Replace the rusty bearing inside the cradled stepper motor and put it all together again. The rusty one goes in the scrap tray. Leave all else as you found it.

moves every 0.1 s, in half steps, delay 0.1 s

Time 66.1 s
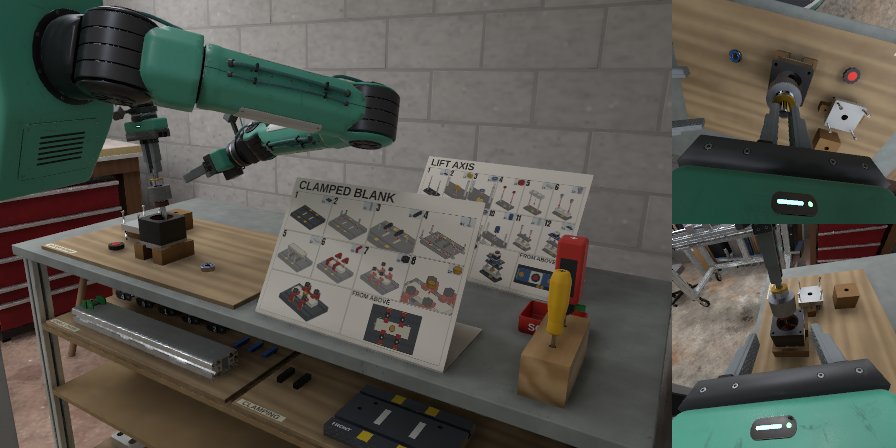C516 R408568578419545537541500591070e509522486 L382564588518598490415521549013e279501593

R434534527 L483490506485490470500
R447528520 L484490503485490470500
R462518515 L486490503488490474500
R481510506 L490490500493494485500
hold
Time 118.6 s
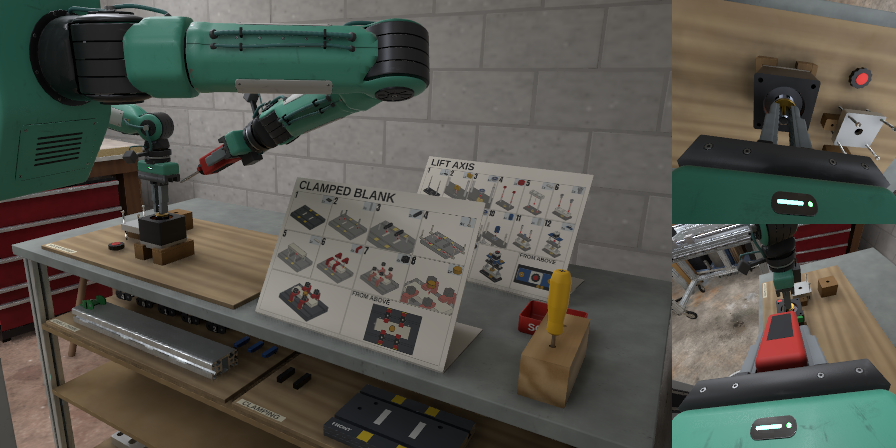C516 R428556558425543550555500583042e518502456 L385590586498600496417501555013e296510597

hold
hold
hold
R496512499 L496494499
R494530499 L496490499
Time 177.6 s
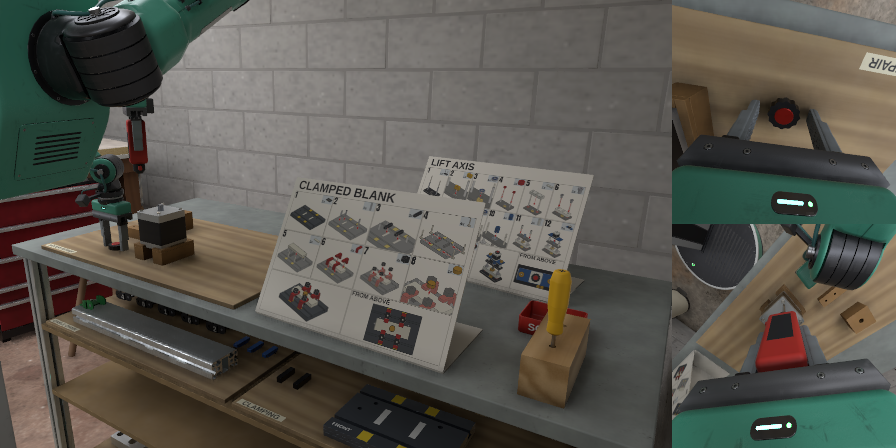C516 R375547589500600500457500590042e446458537 L348619599500600500417500555064e267519589

R542502558500506500500
R533506548500506500500
R517504523
R507498505
hold
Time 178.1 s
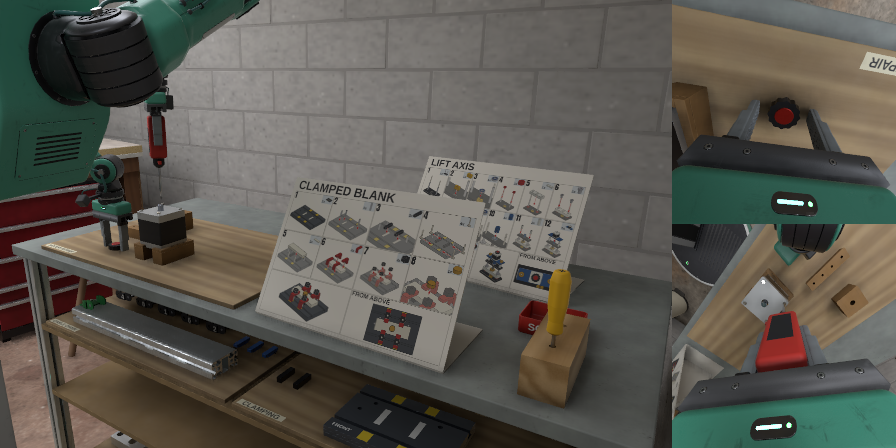C516 R383548601500600499461501592042e446462539 L349619600500600500417500555064e267519589

R501496496502500500500
hold
L502500498500500500460
R502502498 L502500498500500500460
R501508496500502500500 L502498498500500500460
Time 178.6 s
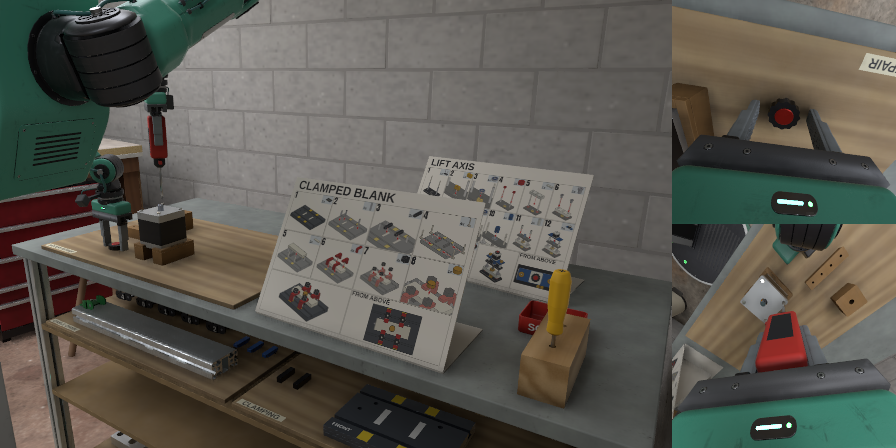C516 R383548601500600500461500592042e446462539 L348619599500600500417500555064e267519589

R501518494
R501524496
R501524496
R501524496 L500494498500500502473
R502526498 L500474500
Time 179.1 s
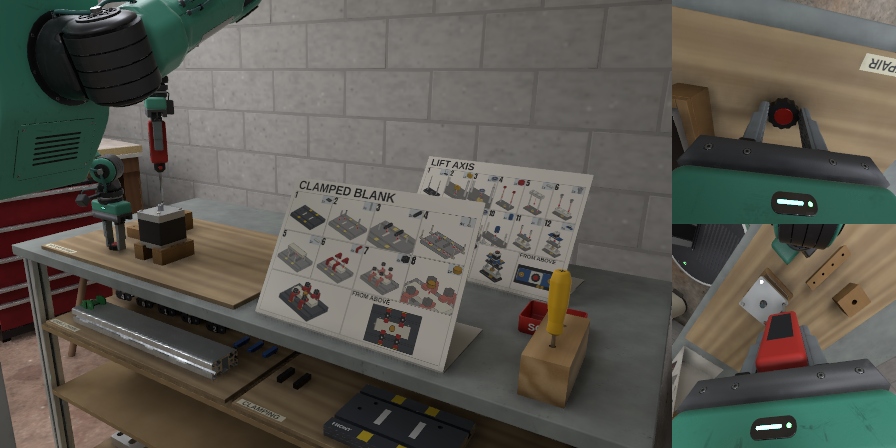C516 R383551601501600500462500593042e446464540 L349619599500600500417500555039e267519589

L500450502500500500500
L497424505e482460500
L492408508e477450499
L484402512500498500500
L477404515
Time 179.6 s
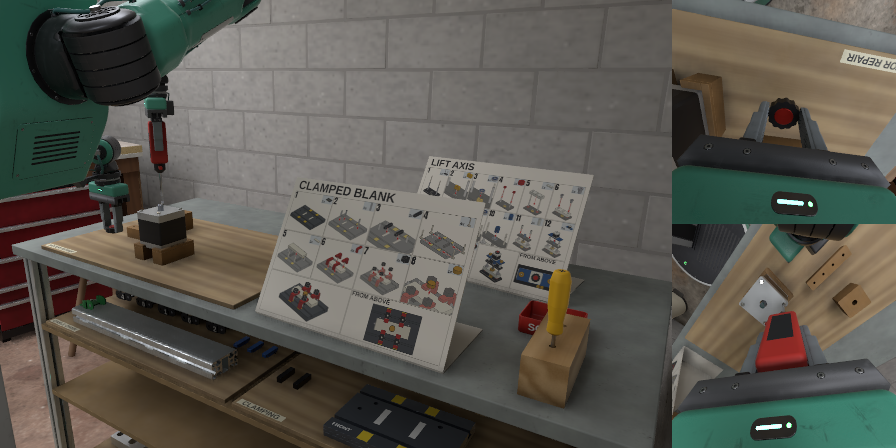C516 R383551601501600500462501593042e445464540 L347602600500600500417500555039e261509588

L472406521
L470412523
L476426520500498500500
L482446512
L491470506
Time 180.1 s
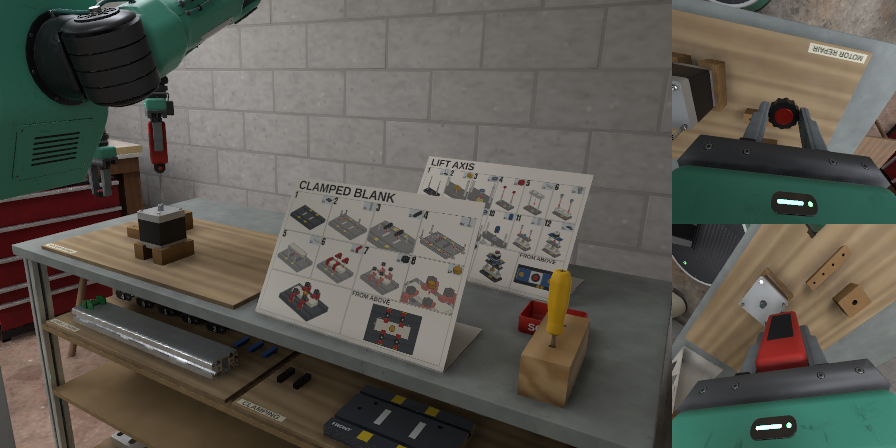C516 R383551601501600500462501593042e445465540 L339578606501600501416500554039e251500584

hold
L502498500
hold
R501520496
hold
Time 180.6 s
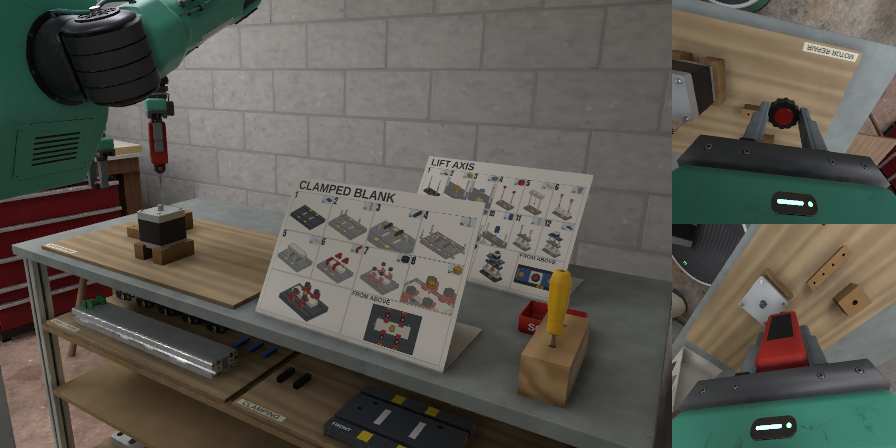C516 R383552601501600500462501593042e446465540 L339577606500600500416500554039e251500583

L500500500
hold
hold
L502500498
hold
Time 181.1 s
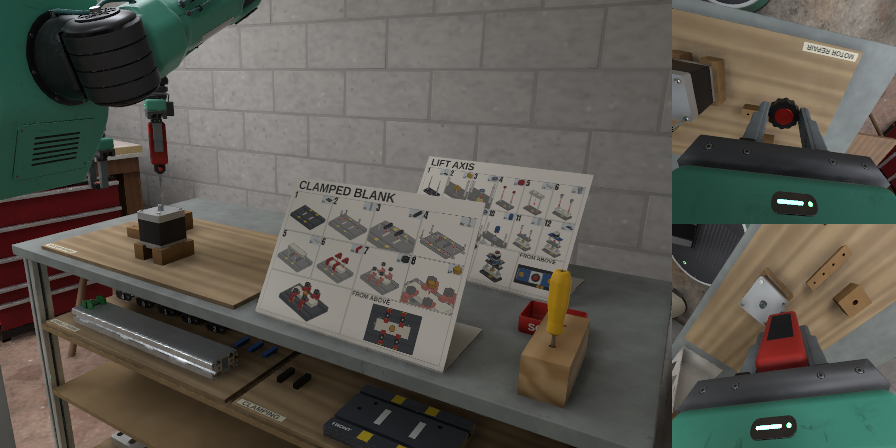C516 R383552601501600500462501593042e445465540 L339577606500600500416500554039e251500583

hold
hold
hold
hold
hold
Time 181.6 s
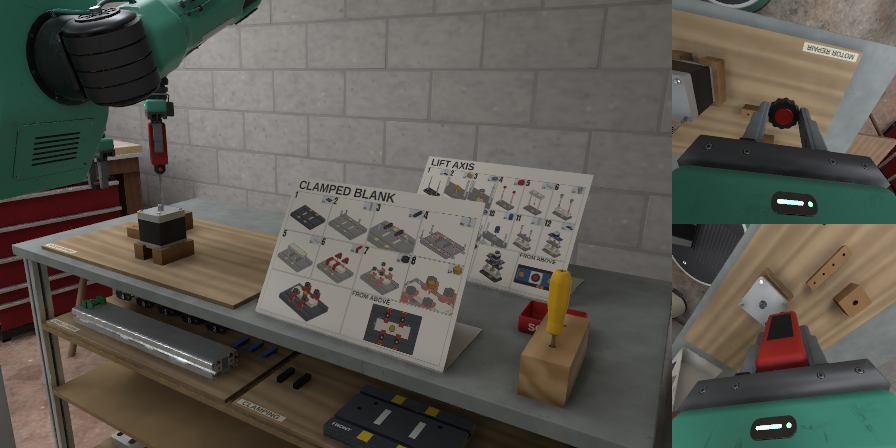C516 R383552601501600500462500592042e446465540 L339578606500600500416500554039e251500583

hold
hold
hold
R502508498
R502500498500502500500
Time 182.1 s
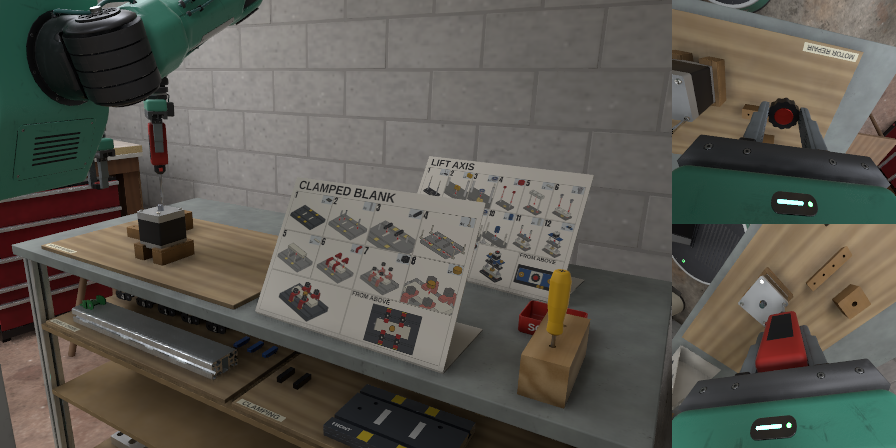C516 R383552601501600500461500592042e446465540 L339577606500600500416500554039e251500583

R502496498500498502500
R501490496500492502500
R502474489
R503458479502498500500
R510464455502502500500e516466482
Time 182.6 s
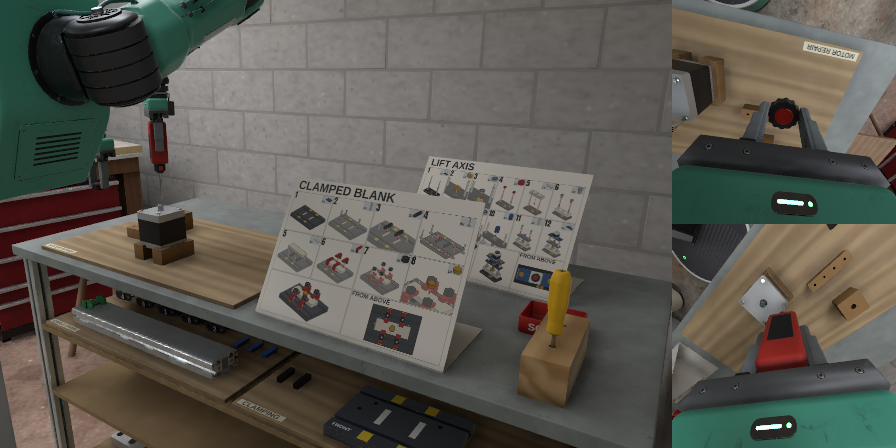C516 R383549601500600500457500590042e448462538 L339578606500600500416500554039e251500583

R513484430500504500500e529466475
R518494414500506500500e537468471
R519496412e536472469
R517500427500504500500e527478475
R512504444e517488486
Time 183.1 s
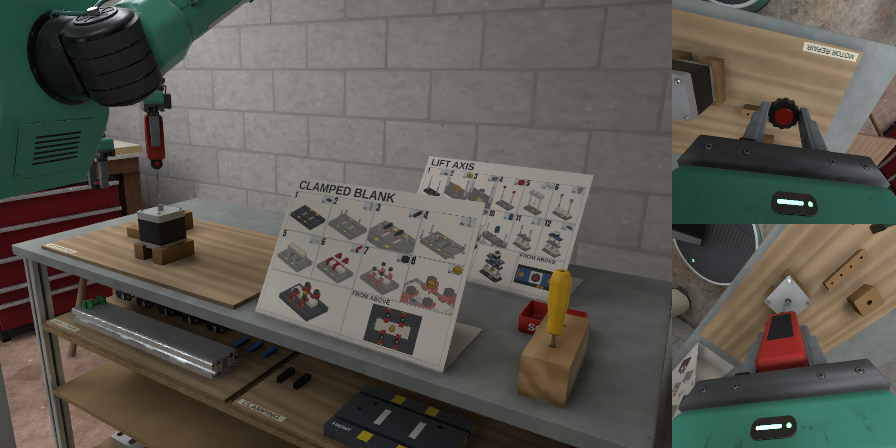C516 R387546582500600501460499592042e456453530 L339578606500600500416500554039e251500583

R506502470e509496494
hold
hold
hold
R501504496
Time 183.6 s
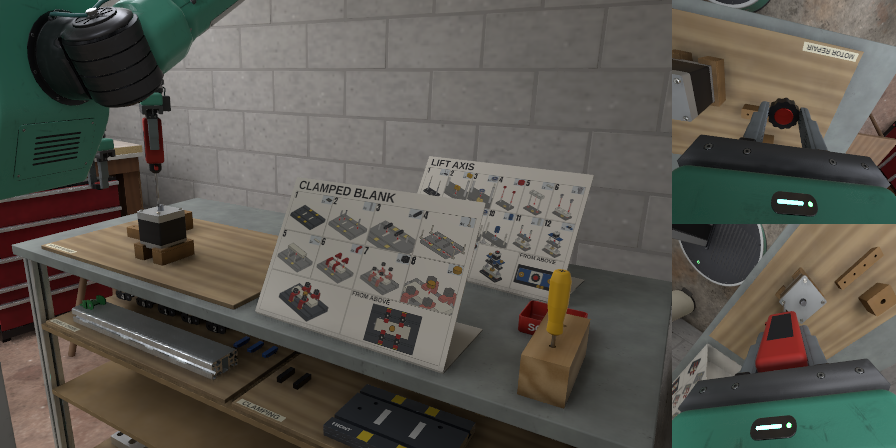C516 R388547578500600500462500592042e458452529 L339578606500600500416500554039e251500583

R499512494
R499520496
R500524498
R502524498
R501522496
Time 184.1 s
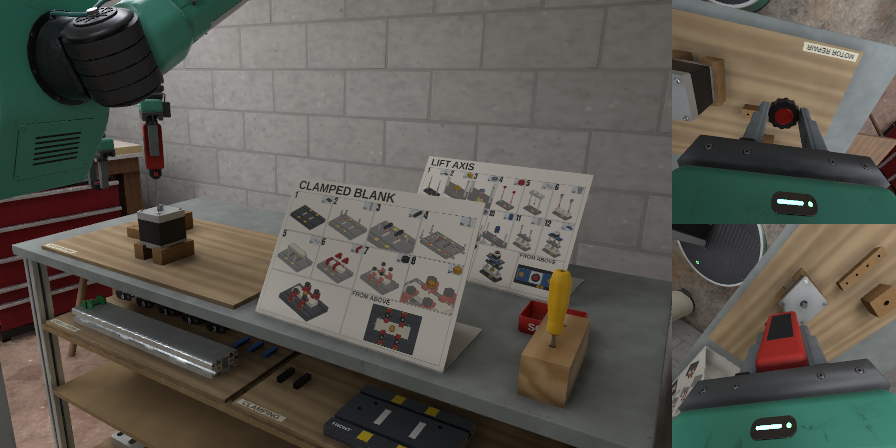C516 R388551577501600500462500592042e457454531 L339577606500600500416500554039e251500583

hold
R503524497
hold
hold
hold
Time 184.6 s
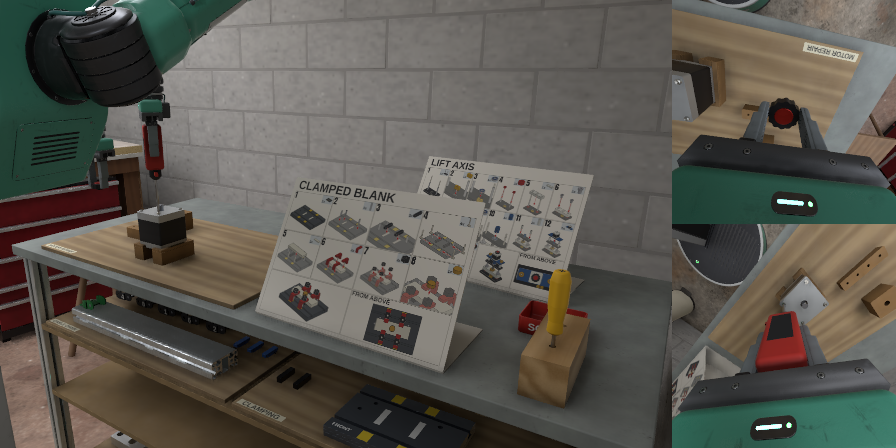C516 R388551577501600500461500592042e457454531 L339578606500600500416500554039e251500583

hold
hold
hold
hold
hold
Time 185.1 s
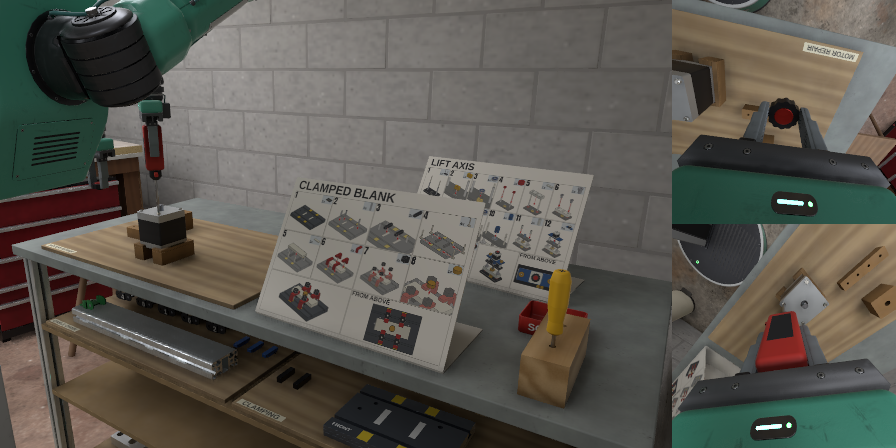C516 R388552577501600500461500592042e457455531 L339578606500600500416500554039e251500583

hold
hold
hold
R502520498
hold
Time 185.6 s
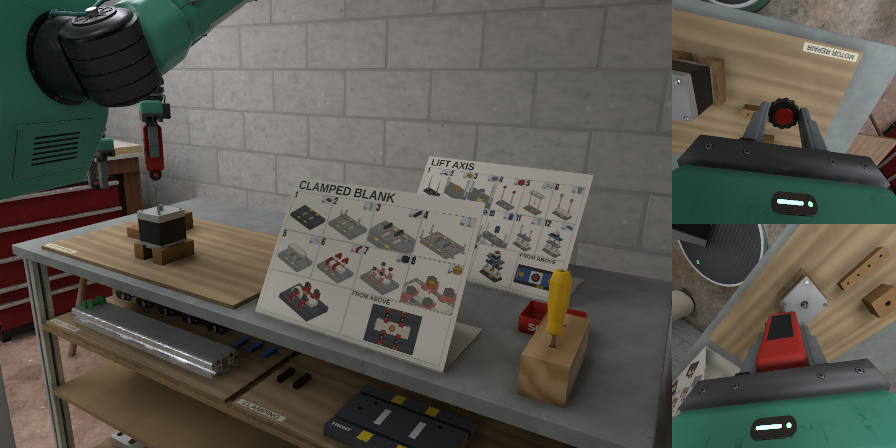C516 R388552577500600500461500592042e457455531 L339578606500600500416500554039e251500583

hold
hold
hold
hold
hold
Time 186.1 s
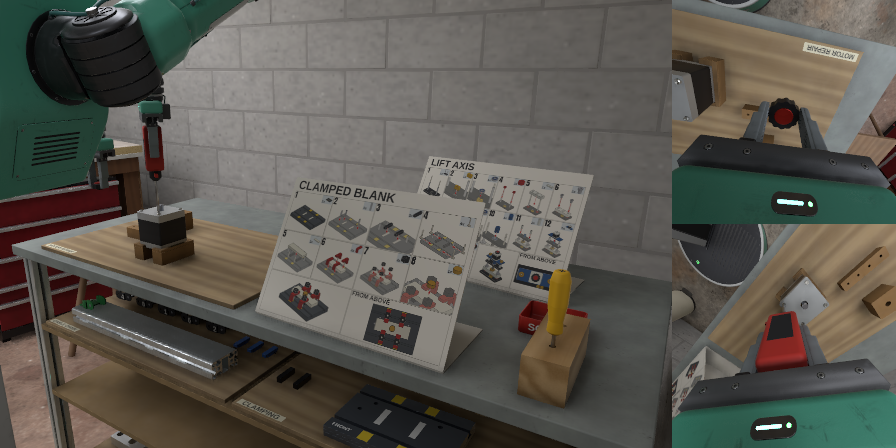C516 R388552577501600500461500592042e457455531 L339578606500600500416500554039e251500583

hold
hold
hold
hold
hold
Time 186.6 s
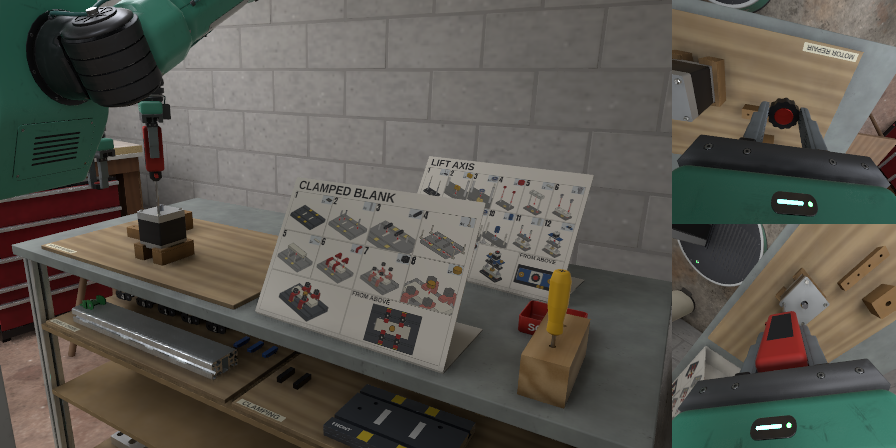C516 R388552577501600500461500592042e457455531 L339578606500600500416500554039e251500583

hold
hold
R502512498
R502506498500504500500
R502498498
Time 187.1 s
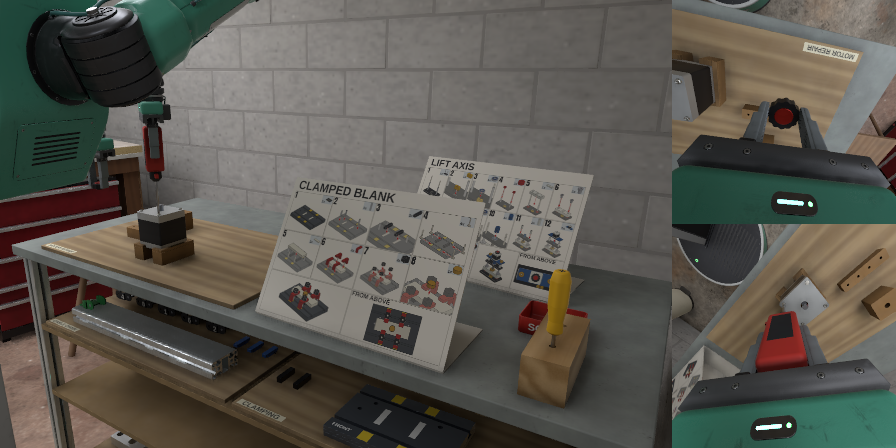C516 R388552577500600500460500592042e457455531 L339577606500600500416500554039e251500583

R502496498500500500500
R501488496500494500500
R503464495
R508442490e508470480 L505498493
R527444474502508500500 L524498487
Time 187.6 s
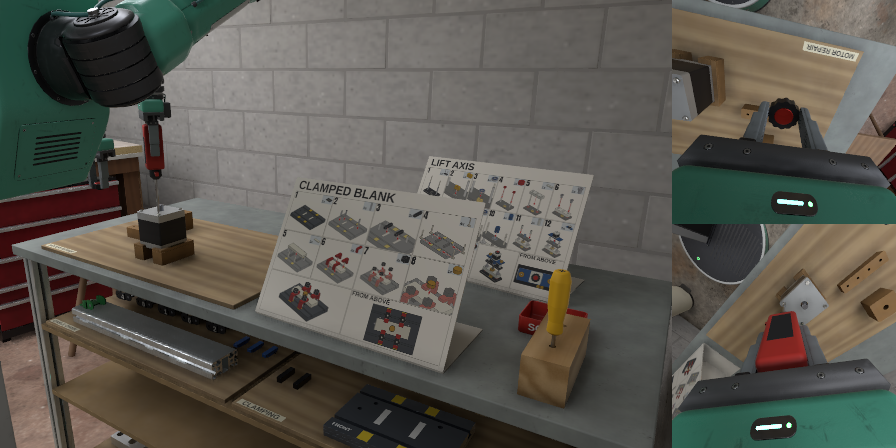C516 R388546577500600500458500591042e458452529 L339578606500600500416500554039e251500583

R548458457500518500500 L548500477e544496525
R571476439500528500500 L575500467
R585486430500532500500 L589500460
R588488425500534500500e566476426 L595502456
R584488426498534500500e561478423 L593502457500502500500
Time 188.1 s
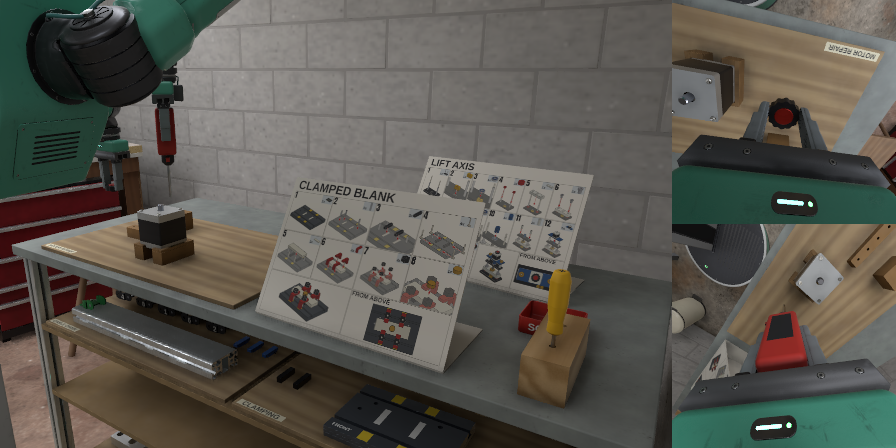C516 R406540562500600501481499598042e474443512 L358578598500600500416500554039e267500591

R582488425498534498500e562482419 L591502457
R582488425500534498500e561488415 L591500457
R582488426500534498500 L587502458
R584488426500534500500e581530402 L582504461
R586490426500534500500e594562395 L559514472
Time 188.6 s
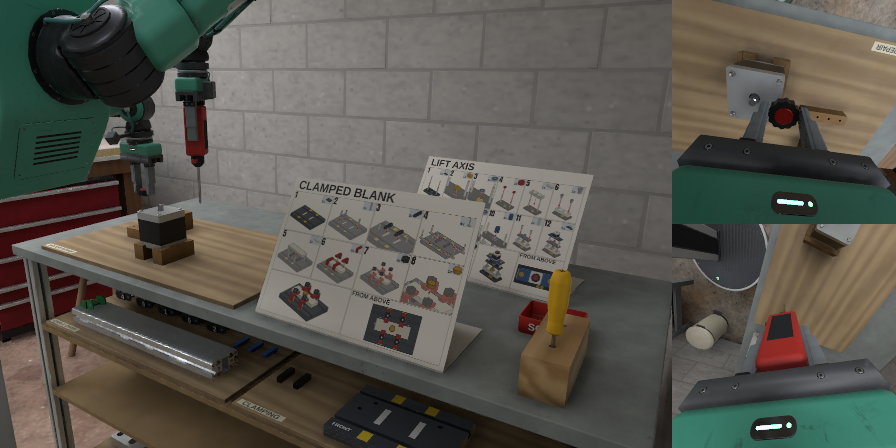C516 R428537543500600500512500599042e492442488 L381579588500600500416500555039e291503597

R586490428500534500500e590578390 L533522482
R584488428500534498500e577580385 L510518492
R580488429500534498500e564586381
R582488426500534498500e550588374
R584488426498534498500e539594372 L498498498
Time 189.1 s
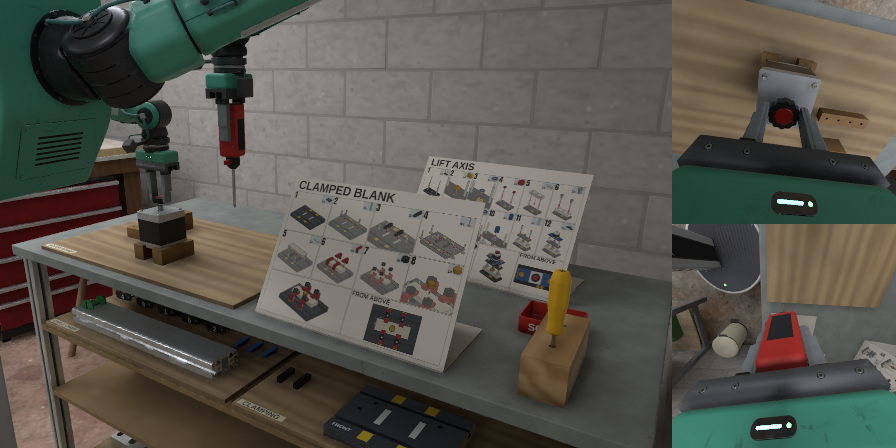C516 R451535525500600501542499591042e512463455 L385583586500600500416500555039e295505598

R586488426498534498500
R584490428500534498500
R584490428500534498500
R584488426498534498500
R582486428498534498500
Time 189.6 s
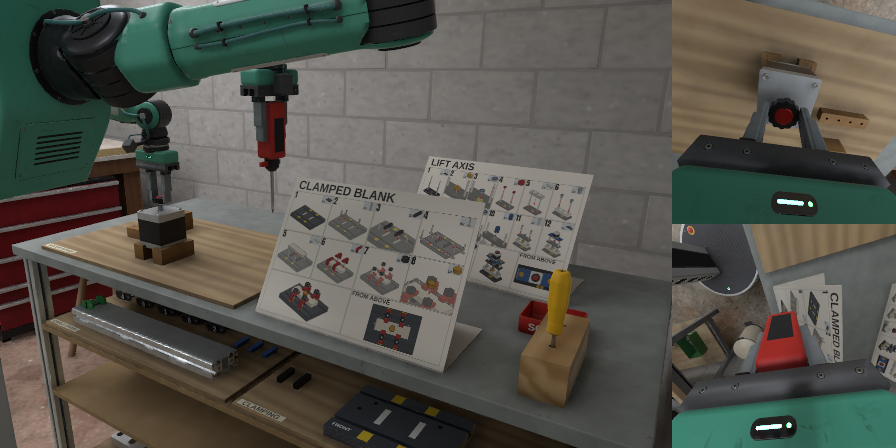C516 R472534508499600501566500575042e514489421 L386583586500600500416500555039e296505598

R582488428500534498500 L496498501
R584488428500534498500
R586486426498534498500
R586486426498536498500e461552435
R584486426498536498500e461524435
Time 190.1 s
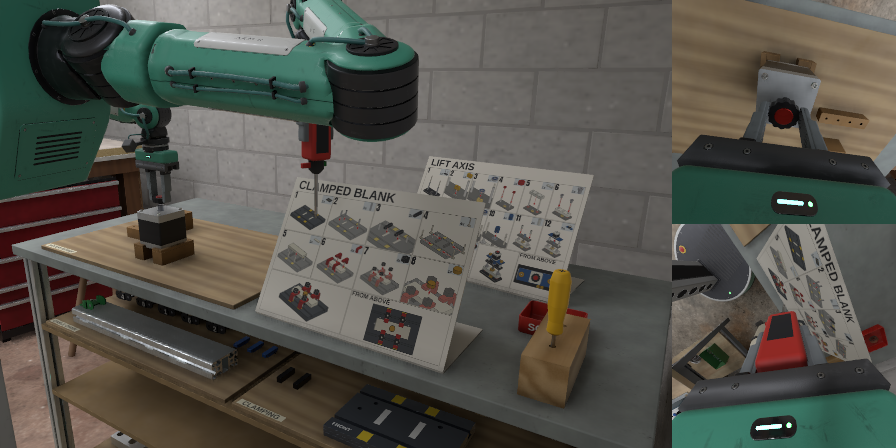C516 R494531489499600501586500552042e504511400 L386583586500600500416500555039e295505598

R584486426498534498500e463504443
R586486426498534498500e464490447
R589488429500534498500e464478449
R592492435500536498500e470464456
R594498444498534498500e480454467
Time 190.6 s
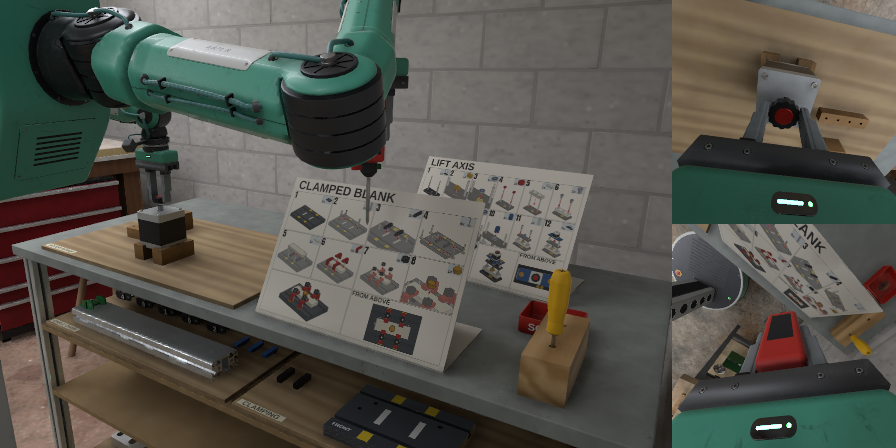C516 R518530471499600501598501522042e494509385 L386582586500600500416500555039e295505598

R598506452498534498500e489448480
R604512461500532498500e498444492
R604518471500532498500e510454506
R604522479500530498500
R605528485500530498500
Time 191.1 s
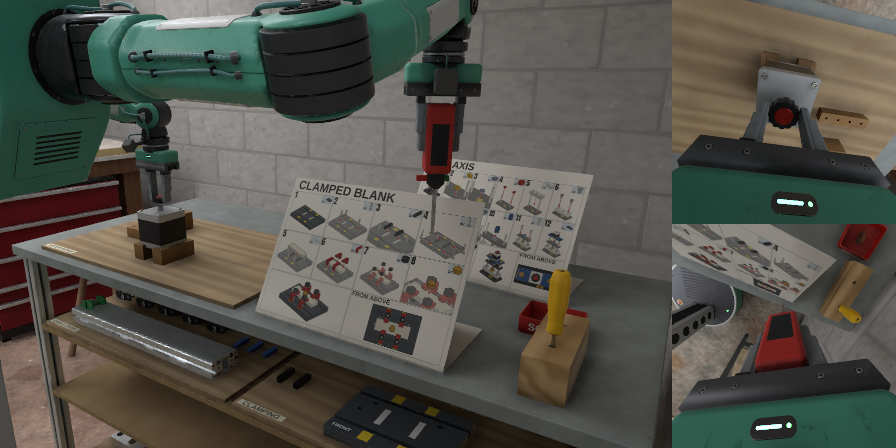C516 R544534460499600500600501492042e494498384 L386583586500600500416500555039e295505598

R604530489500528498500
R605534491500528498500
R607534491500528498500
R605534491500528498500
R605534493500528498500
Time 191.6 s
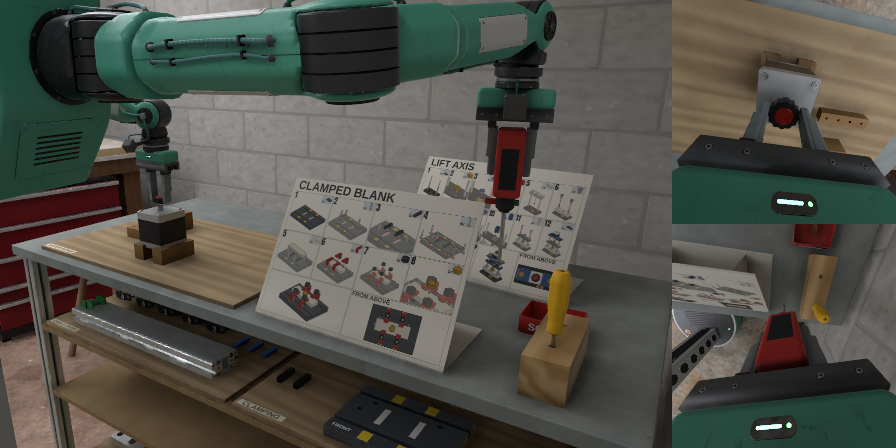C516 R572544457499600500594501466042e503496396 L386583586500600500416500555039e295505598

R603538494500528498500
R591552494500526498500
R572566494500520498500
R542568495500512498500
R516560498
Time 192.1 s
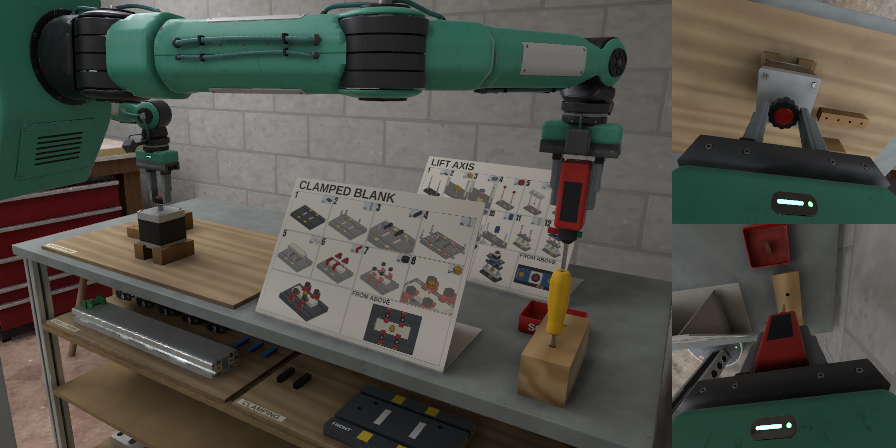C516 R595558456499600500584501447042e512498414 L386583586500600500416500555039e295505598

R502534498
hold
hold
R496494501
hold
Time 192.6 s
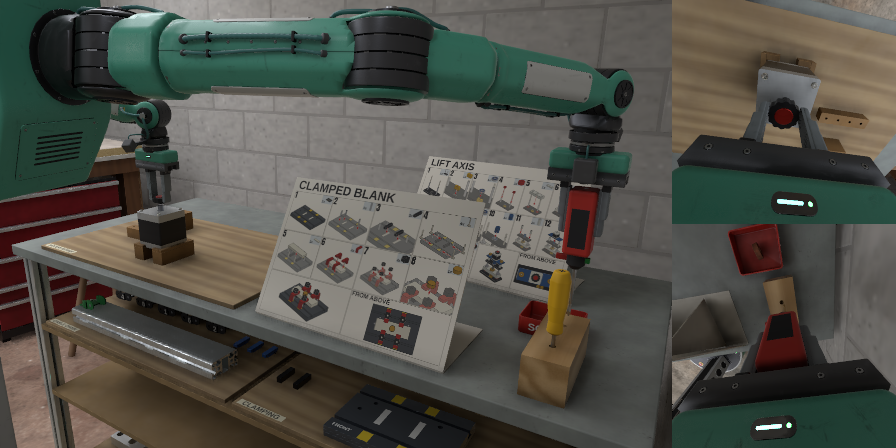C516 R597565456500600500584500446042e512498415 L386582586500600500416500555039e295505598

hold
R496494501 L496498499
R493494504 L493498497
hold
hold
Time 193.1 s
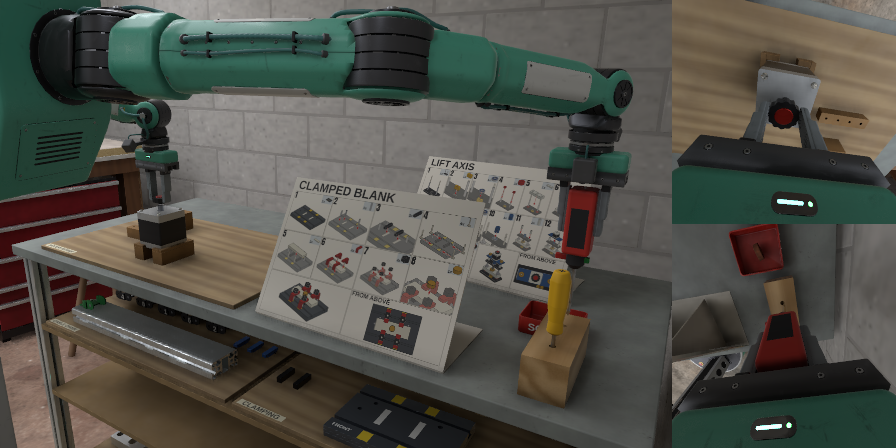C516 R596565457500600500584500446042e512498415 L385583586500600500416500555039e295505598

hold
R494514499 L496508501
R492534502 L497520503
R492548502 L496526501
R496552501 L496534501
